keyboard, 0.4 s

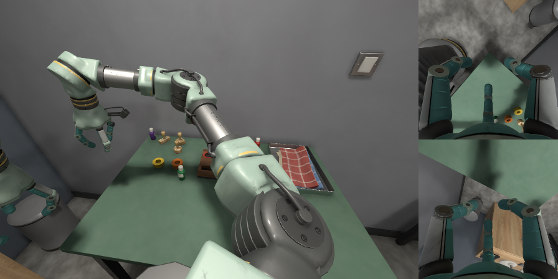R -362 326 448, -13 98 12, -23 9 -97, 43, tips 0 -29 146, 26 15 146, -26 15 147. L -419 350 197, -20 98 -4, -88 -17 44, 67, tips 0 41 146, 36 -21 147, -36 -21 146. Base. Head -60 34. Camera 533, 0 57 82, 100 0 0

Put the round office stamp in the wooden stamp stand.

R> d48 f8 w48 k2 e14 l1
